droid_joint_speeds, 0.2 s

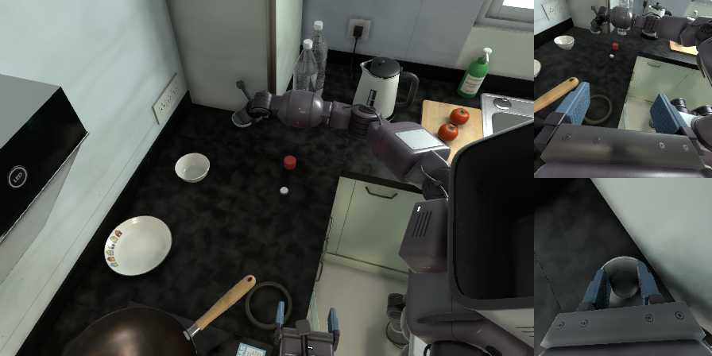R joints 95 74 -36 60 51 -55 -143, 965 -559 34, 61 -28 -74, -41 -91 0, 43. L joints 30 89 40 142 -49 39 -33, 549 182 263, 20 -93 -30, -98 -19 -7, 94. Torso joints 18. Camera 538 435 1050, 19 -57 -80, -96 -29 -2

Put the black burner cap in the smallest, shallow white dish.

[0.00, 0.00, 0.00, -0.01, 0.00, 0.01, 0.00, 0.62, 0.00, 0.00, 0.00, 0.00, 0.00, 0.00, 0.00, 0.00, 0.000]
